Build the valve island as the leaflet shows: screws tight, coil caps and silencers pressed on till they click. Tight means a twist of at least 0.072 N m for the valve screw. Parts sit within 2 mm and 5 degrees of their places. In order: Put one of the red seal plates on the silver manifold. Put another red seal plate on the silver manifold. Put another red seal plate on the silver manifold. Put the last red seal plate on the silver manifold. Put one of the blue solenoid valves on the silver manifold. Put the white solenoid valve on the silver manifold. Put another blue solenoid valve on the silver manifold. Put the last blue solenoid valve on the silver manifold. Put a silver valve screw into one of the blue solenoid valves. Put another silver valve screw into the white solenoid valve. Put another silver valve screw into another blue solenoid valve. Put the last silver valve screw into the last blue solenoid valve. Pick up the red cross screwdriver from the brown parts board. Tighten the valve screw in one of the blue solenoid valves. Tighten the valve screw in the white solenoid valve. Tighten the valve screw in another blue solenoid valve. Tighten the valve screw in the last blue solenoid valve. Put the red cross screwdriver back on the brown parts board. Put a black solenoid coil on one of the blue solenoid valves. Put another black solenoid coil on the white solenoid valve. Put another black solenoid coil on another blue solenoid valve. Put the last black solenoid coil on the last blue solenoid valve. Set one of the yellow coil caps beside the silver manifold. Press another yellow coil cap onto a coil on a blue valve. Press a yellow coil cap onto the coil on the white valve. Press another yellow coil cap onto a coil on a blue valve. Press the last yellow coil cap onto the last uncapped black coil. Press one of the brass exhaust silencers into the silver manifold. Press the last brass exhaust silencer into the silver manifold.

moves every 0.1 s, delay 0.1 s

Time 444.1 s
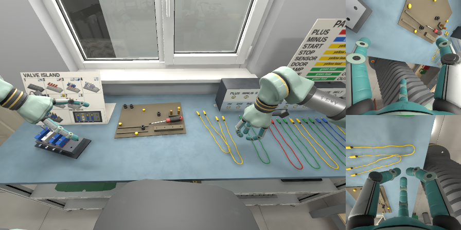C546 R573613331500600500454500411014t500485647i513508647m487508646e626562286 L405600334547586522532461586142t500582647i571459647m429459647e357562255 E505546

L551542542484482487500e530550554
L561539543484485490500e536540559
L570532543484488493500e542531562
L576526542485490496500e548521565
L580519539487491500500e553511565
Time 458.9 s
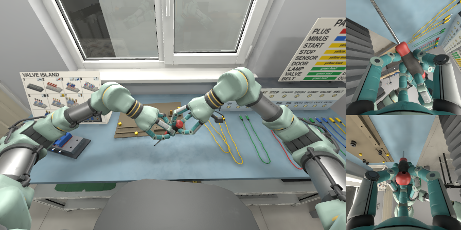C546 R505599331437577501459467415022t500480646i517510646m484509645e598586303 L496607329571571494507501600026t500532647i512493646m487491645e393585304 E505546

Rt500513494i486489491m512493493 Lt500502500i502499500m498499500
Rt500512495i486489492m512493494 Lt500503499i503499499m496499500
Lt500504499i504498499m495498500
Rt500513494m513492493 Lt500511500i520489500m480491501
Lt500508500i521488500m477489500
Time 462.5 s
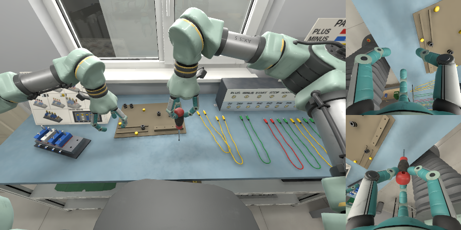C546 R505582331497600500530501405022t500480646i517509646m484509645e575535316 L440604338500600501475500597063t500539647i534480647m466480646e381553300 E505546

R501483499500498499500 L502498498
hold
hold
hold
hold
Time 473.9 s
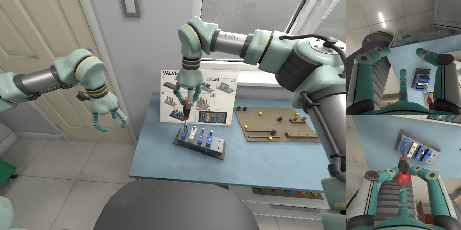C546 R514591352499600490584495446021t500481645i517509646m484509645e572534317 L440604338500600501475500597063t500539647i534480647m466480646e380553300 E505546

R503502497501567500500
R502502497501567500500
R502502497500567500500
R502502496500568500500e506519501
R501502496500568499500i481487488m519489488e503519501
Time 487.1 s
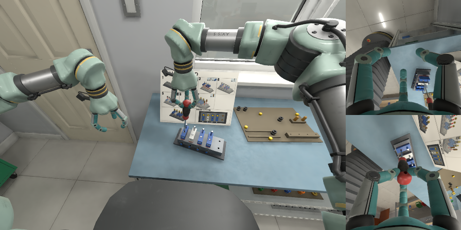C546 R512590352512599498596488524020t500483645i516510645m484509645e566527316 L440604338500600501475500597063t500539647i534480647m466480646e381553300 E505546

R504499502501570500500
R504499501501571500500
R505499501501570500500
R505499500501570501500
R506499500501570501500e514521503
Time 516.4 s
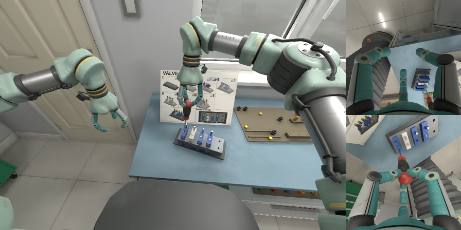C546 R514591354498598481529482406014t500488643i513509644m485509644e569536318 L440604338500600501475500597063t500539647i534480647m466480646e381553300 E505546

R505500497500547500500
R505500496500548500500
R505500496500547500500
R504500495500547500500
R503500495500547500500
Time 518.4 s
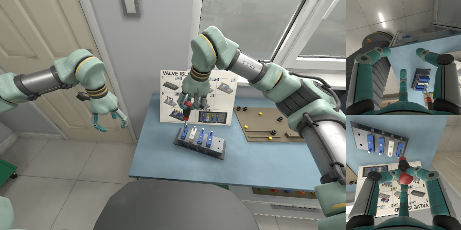C546 R515591350489598516419482556014t500488643i514508644m486511644e583557316 L440604338500600501475500597063t500539647i534480647m466480646e380553300 E505546

hold
Ri473497485
hold
R501499499500495500500
R502498500500487500500
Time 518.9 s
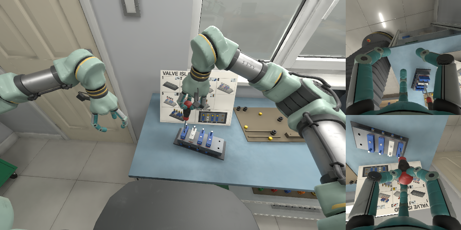C546 R515591350489598516419482556014t500488643i514508644m486510644e583556316 L440604338500600501475500597063t500539647i534480647m466480646e380553300 E505546

R502497500500485500500
R502495499
hold
R501495498t500506497i474495485
R501497498500500500500
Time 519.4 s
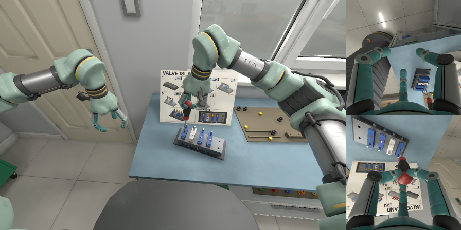C546 R515590350487598514412482543014t500488643i512510644m484508644e584555315 L440604337500600500475500597063t500539647i534480647m466480646e380553300 E505546

Ri476494485m526493484
hold
Ri476493485
R501498500500490500500m527494484
R502498500500474500500
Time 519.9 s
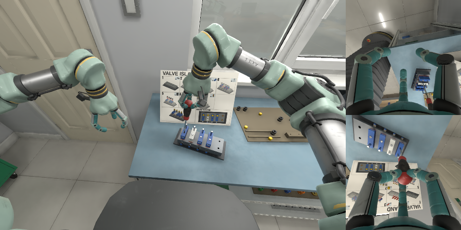C546 R516590350487598514412482543014t500488643i512510644m483507644e584555315 L440604338500600501475500597063t500539647i534480647m466480646e380553300 E505546

R503498502500457500500
R503498503500445500500
R502499504500438500500i477493485
R501499504501435500500m528495484
R500499503501434501500t499506497i476492485
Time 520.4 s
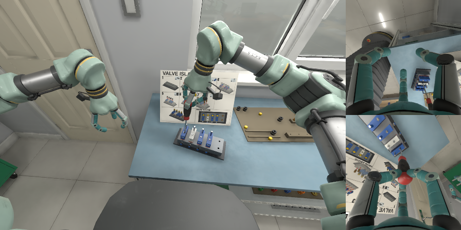C546 R516590351482598503403483481014t500488643i512510644m484507644e585551315 L440604338500600501475500597063t500539647i534480647m466480646e380553300 E505546

R499498503501434501500t499506497i477492486e481483505
R498498502500442500500i478493487
R498498501500453500500t499505497i478492486
R499498500501470500500t499505497
R501498499501485500500t499505498m528496484
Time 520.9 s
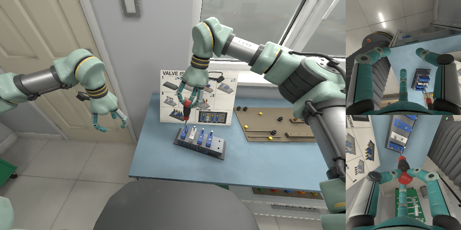C546 R515590352486598486459482411014t500488643i512510644m484507644e578543317 L440604337500600501475500597063t500539647i534480647m466480646e380553300 E505546

Rt499505498i477492486
Rt499505498
Rt499505497
Rt499505497i477492486
R500499499t499505498
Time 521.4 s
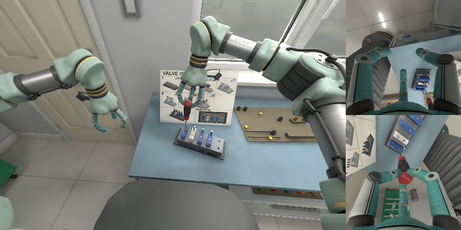C546 R515590353488598486471483406014t500488643i513509644m484508644e577541317 L440604337500600501475500597063t500539647i534480647m466480646e380553300 E505546

R499498501500500501500t499505498
Rt499505498i476492485
Rt499505498
Rt499505498i477493486m527496484
Rt499504498i478493487
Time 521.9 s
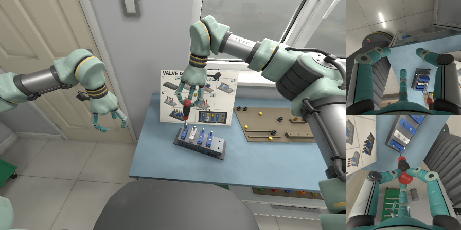C546 R515590353487598485471482406014t500488644i513509645m485508644e576541317 L440604337500600501475500597063t500539647i534480647m466480646e380553300 E505546

Rt499504498m526496485
Rt499504498i478494487
Rt499503498m525496486
Rt499503498
Rt499503498
R501498499501500499500t499504498i476493485m526495485
Rt499505497i475492484m527495484
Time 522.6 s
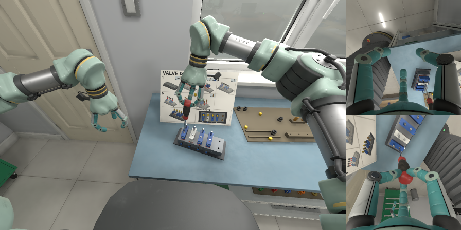C546 R515590353487598485471482406014t500488643i513509645m485509644e576541317 L440604337500600501475500597063t500539647i534480647m466480646e380553300 E505546

R500498499t499505498
Rt499505498
Rt499505498
Rt499505498
Rt499504498i476493486
Rt499504498i477493486m526495485
Rt499503498i477494486
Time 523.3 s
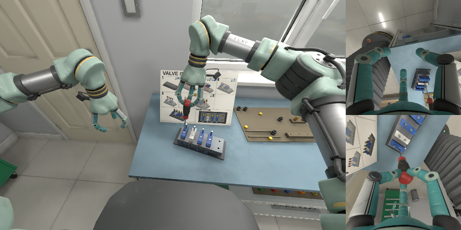C546 R515590353488598486471483406014t500488643i513509645m485509644e576541317 L440604337500600501475500597063t500539647i534480647m466480646e380553300 E505546

R501499499499500500500t499503498m526496485
R502499499t499503498
R502501498499500499500t499504498i475493484
R501503498t499504498i475492484m527495484
R501504498500501500500t499504498
R501503499500502500500t499504498i475493485
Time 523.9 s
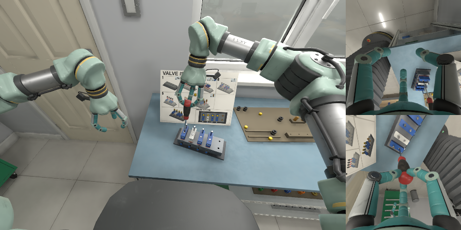C546 R515590353489598485471482406014t500488643i513509645m485509644e575541317 L440604337500600501475500597063t500539647i534480647m466480646e380553300 E505546

R502503499500503500500t499504498i476493485
Rt499504498
Rt499504498
Rt499504498
Rt499504498
Rt499504498
R502503498500507500500t499504498
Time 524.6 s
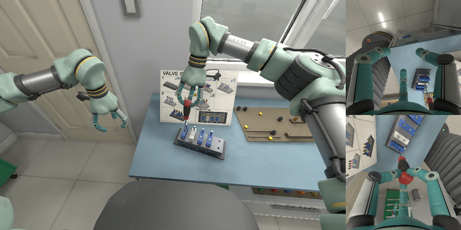C546 R515590354489598485469482407014t500488643i514509644m485509644e576541317 L440604338500600501475500597063t500539647i534480647m466480646e380553300 E505546

R502503498500518500500t499504498
R503503497500528500500t499504498i475494485
R503503496500534500500t499504498
R504503496500536500500t499504498
R503503496500537500500t499504498
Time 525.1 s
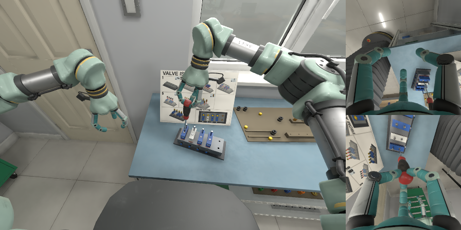C546 R515590353484598490439482423014t500488643i514509644m485509644e579544317 L440604338500600501475500597063t500539647i534480647m466480646e380553300 E505546

R503503496500537500500t499504499
R502503496500537500500t499504499
R502503496500537500500t499504499
R501503496500537500500t499503498
R501503495500537500500t499503498e502516500
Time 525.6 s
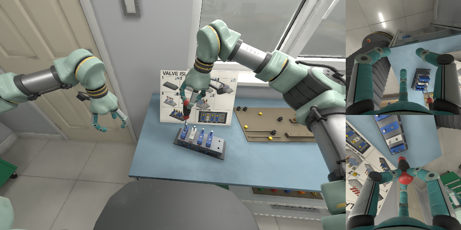C546 R516590352481598501407483468014t500488644i514509644m486509644e584549316 L440604338500600501475500597063t500539647i534480647m466480646e380553301 E505546

R501503495499537500500t499503498m526495485
R500503496499537501500t499503498m526494485
R500503496499537500500t499503499
R500503496500537500500t499503499
R499503495500536500500t499504499
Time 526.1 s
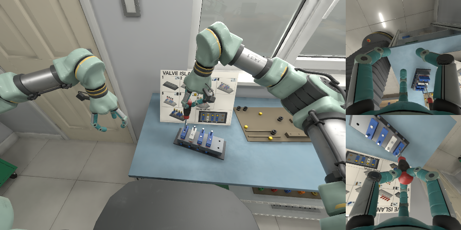C546 R516590352483598509403482519014t500488643i514509644m486509644e585554315 L440604338500600501475500597063t500539647i534480647m466480646e380553301 E505546

R499503496500536500500t499504498
R498503496499537500500t499504498
R499503497499536500500t499503498
R499503497499534500500t499503498
R499503497500526500500t499504499
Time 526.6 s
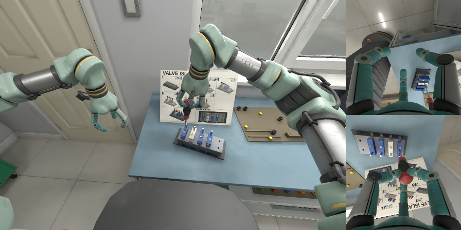C546 R515590351492598517432482571014t500488643i514509644m486509644e582555316 L440604338500600501475500597063t500539647i534480647m466480646e380553301 E505546

Rt499504499
Rt499504498
R501503499499501500500t499503498
Rt499503498
Rt499503498
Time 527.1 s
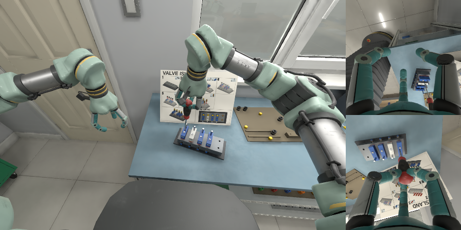C546 R515590350495598519446481582014t500488643i514509644m486509644e580555317 L440604338500600501475500597063t500539647i534480647m466480646e380553301 E505546

Rt499504498
R502502499499495499500t499504498
R502502499499486499500t499504498i474495484
R503500499500484500500t499504498
R502498499500489500500t499504498
Rt499504498
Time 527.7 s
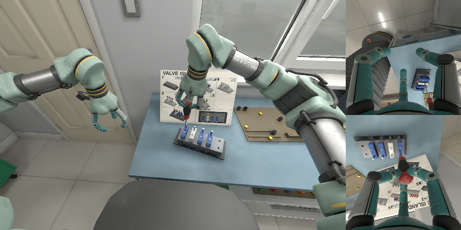C546 R515590350493598518437482575014t500488643i514509644m486509644e581555317 L440604338500600501475500597063t500539647i534480647m466480646e381553301 E505546

Rt499504498
Rt499504498
R501498498t499504498
Rt499504498
Rt499504498i474494484
R502498499500490500500t499504498
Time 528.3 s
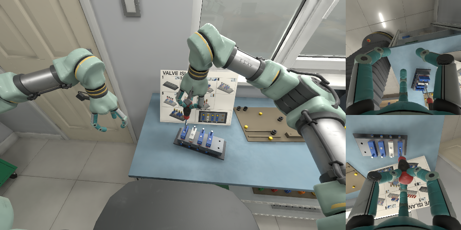C546 R515590350493598517434482573014t500488643i514509644m486509644e582555316 L440604338500600501475500597063t500539647i534480647m466480646e380553300 E505546

R503498500500474500500t499504498
R504498502500457500500t499504498
R504498503500445500500t499504498
R504499503500438500500t499504498
R503499503500435500500t499504498e500491500
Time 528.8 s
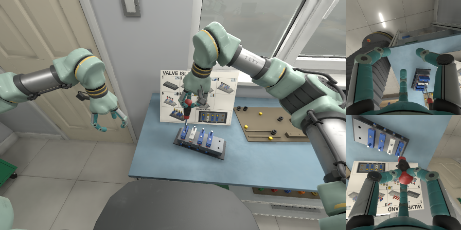C546 R516590351486598512408483536014t500488643i514509644m486509644e585553315 L440604338500600501475500597063t500539647i534480647m466480646e380553300 E505546

R502498504500434501500t499504498
R500498504500434500500t499504498
R500499503500442500500t499504498
R499498502501454500500t499504498
R500498501501470501500t499504498m525494485
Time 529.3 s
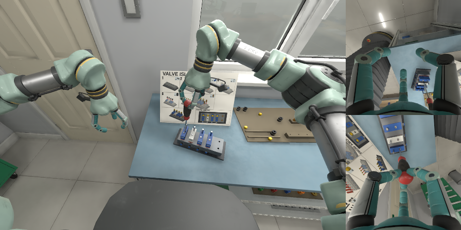C546 R516591353483598494420482442014t500488643i514509644m486509644e582547316 L440605338500600501475500597063t500539647i534480647m466480646e380553300 E505546

Rt499504499
Rt499504499
Rt499503498
R501499498500500500500t499504498
Rt499503498m525495486
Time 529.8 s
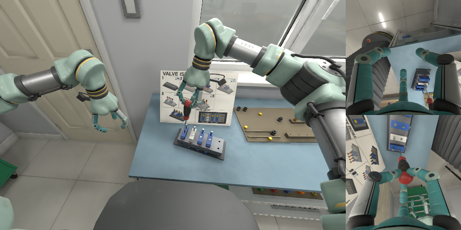C546 R516590353484598490438482423014t500488644i514509645m486509644e581545316 L440605337500600501475500597063t500539647i534480647m466480646e380553300 E505546

Rt499504498
R500498499t499504499m525494486
R499497498500500499500t499503499
R498497498
Rt499504498
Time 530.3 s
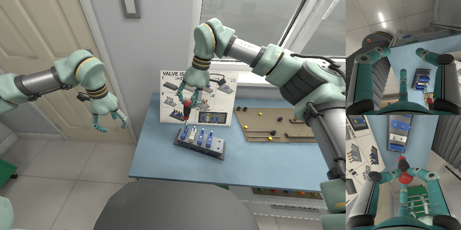C546 R516590353484598490439482423014t500488644i514509645m486509644e580545316 L440605337500600501475500597063t500539647i534480647m466480646e380553300 E505546

Rt499503498m525495486
Rt499503498i475494485
Rt499503499
Rt499504498i474494484
Rt499504498
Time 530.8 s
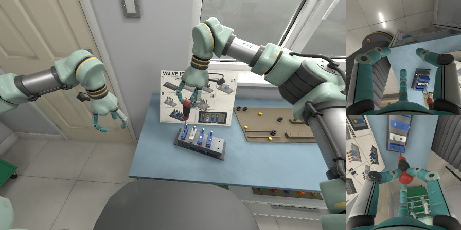C546 R515590353485598490438483423014t500488643i514509645m486509644e579544316 L440605337500600501475500597063t500539647i534480647m466480646e380553300 E505546

Rt499504498
Rt499503498
hold
R501500498501500501500i473494484
R501503498t499504499
R501504498500501501500t499504499
R502502499500503500500t499504499
Rt499503498
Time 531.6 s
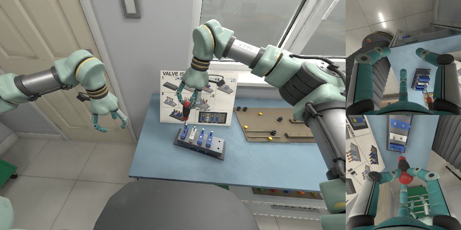C546 R515591353484598491438483423014t500488644i514509645m486509644e580545316 L440605338500600501475500597063t500539647i534480647m466480646e380553300 E505546

Rt499503498i474494484
Ri475494485m524495487
Rt499503498i474494484m525495486
Rt499504498
hold
R501501498500507500500t499504499
R502501497500518500500t499503499
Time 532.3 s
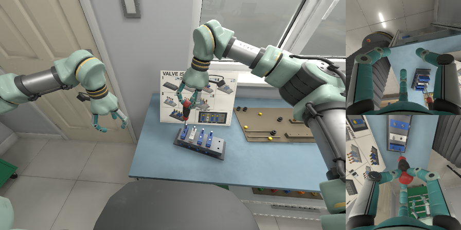C546 R515591353484598491437483425014t500488643i514509645m486509644e580546316 L440605338500600501475500597063t500539647i534480647m466480646e380553300 E505546

R502501496500530500500i473494484
R503501496500539500500t499503498
R502501495500543500500t499503498i474494484e508518498
R501501495500545500500t499503498
R501501495500545500500t499503498
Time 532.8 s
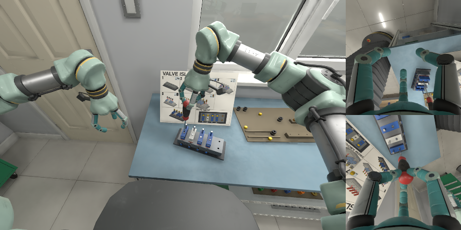C546 R515591352482598499410483460014t500488643i514509645m486509644e584550316 L440604338500600501475500597063t500539647i534480647m466480646e380553300 E505546

R500501496500546500500t499503499
R500501496500545500500t499504499
R499501496500545500500t499504499
R499501496500545500500t499504498i473494483
R498501496500546500500t499503498i474494484
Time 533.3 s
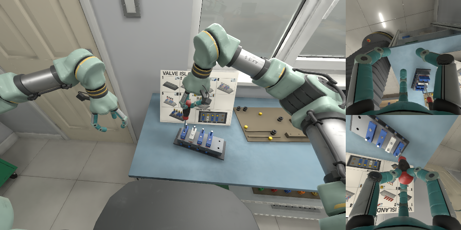C546 R515591351486598512408483534014t500488644i514509644m486509644e584554316 L440604338500600501475500597063t500539647i534480647m466480646e380553300 E505546

R499500496500543500500t499503498
R498500497500538500500t499503499m524495487
R499500498500527500500t499504498m524494486
R500500499500515500500t499504498i473495483m524493486
Rt499504498
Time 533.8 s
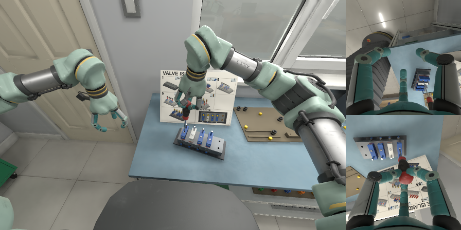C546 R514591350494598517440483578014t500488643i515508644m486511644e580555317 L440604338500600501475500597063t500539647i534480647m466480646e380553300 E505546

Rt499504498
Rt499504498
Rm523492486
R502499499500489500500
R503498500500473499500i472496484
R504497501501469500500
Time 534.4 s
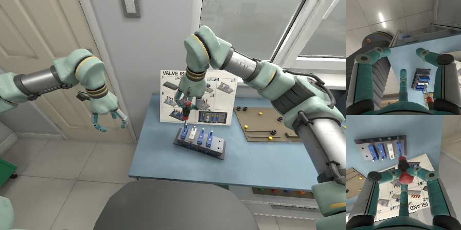C546 R514591350494598517440483578014t500488643i515508644m486510644e580555317 L440604338500600501475500597063t500539647i534480647m466480646e380553300 E505546

R503495500501480500500
R502495499
Ri473494484
hold
R500498498500500500500
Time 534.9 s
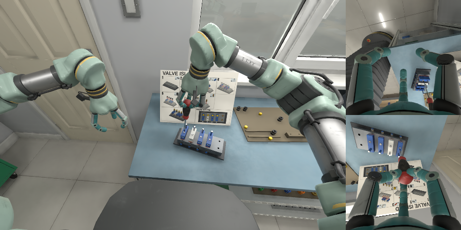C546 R515590350490598516421482558014t500488643i514509644m486509644e583554316 L440604338500600501475500597063t500539647i534480647m466480646e380553300 E505546

hold
hold
R503498499500490500500
R505496500500474500500
R508495500500456500500
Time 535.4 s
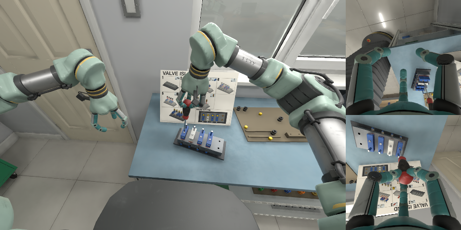C546 R515590350489598515417483553014t500488643i514509644m486509644e583554316 L440604338500600501475500597063t500539647i534480647m466480646e380553300 E505546

R509494501500444500500e510493496
R511495501500437500500
R511496501500434500500m524494487
R512498500500433500500
R511498499501434500500
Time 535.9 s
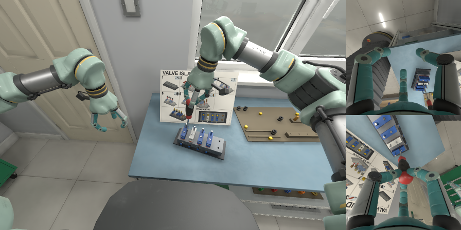C546 R518588351482598502404483477014t500488643i514509644m486509644e587549314 L440604338500600501475500597063t500539647i534480647m466480646e380553300 E505546

R510498499501434500500
R508498498500433500500
R507498498500433500500i473494483
R505499497500433500500
R503498497500433500500
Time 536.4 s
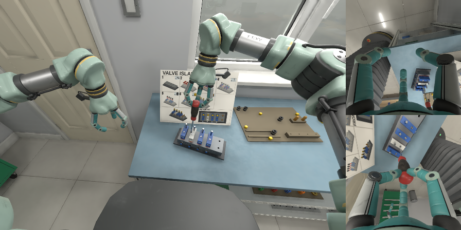C546 R523588350491598484483483403014t500488643i514509644m486509644e583538315 L440604337500600501475500597063t500539647i534480647m466480646e380553300 E505546

R501498497500433500500
R499498497500433500500e477484502
R497499496500433500500
R496499495500433500500
R497498494501433500500
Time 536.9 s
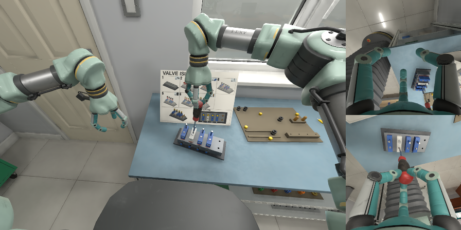C546 R523588350509598484576482437014t500488643i514509644m486509644e574530315 L440604337500600501475500597063t500539647i534480647m466480646e380553300 E505546

R498498494500434500500
R499498493500434500500
R501499493500434500500
R502499493500433500500
R503498494500433500500e515495495
